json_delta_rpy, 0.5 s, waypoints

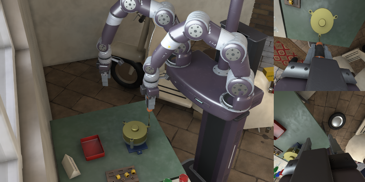R 341 -431 202, 0 0 -100, -66 -75 0, 60. L 293 -101 245, 0 -1 -100, -29 -96 0, 30. Base. Camera 979 790 1246, -44 -64 -63, -83 56 0

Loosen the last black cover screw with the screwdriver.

{"left": {"position": {"x": -0.8, "y": 0.6, "z": -1.7}, "rotation": {"roll": 0.1, "pitch": 0.2, "yaw": 67.5}, "grip": 0.22}, "base": {"forward": -0.2, "left": 0.0, "turn_left": 0.0}}
